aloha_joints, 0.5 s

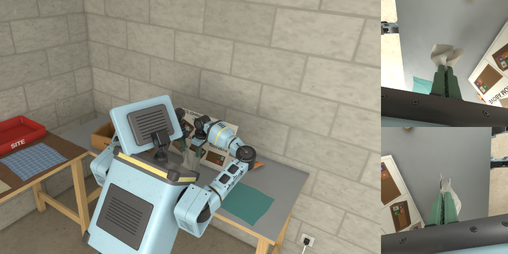R joints 143 17 -84 94 111 -96 -10, 465 -17 184, 1 6 -100, -100 0 -1, 3. L joints 138 33 -79 104 112 -91 -15, 468 79 183, 0 -26 -97, 100 0 0, 3. Torso joints 328. Base. Camera -798 -701 1137, 76 45 -48, 53 -84 6
[2.406, 0.577, -1.383, 1.809, 1.950, -1.580, -0.262, 0.03, 2.497, 0.293, -1.472, 1.638, 1.934, -1.684, -0.178, 0.03, 0.328, 0.000, 0.000, 0.000]

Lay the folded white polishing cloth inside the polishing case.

[2.453, 0.602, -1.343, 1.759, 2.004, -1.657, -0.302, 0.04, 2.559, 0.216, -1.457, 1.513, 1.982, -1.728, -0.205, 0.05, 0.329, 0.000, 0.000, 0.000]
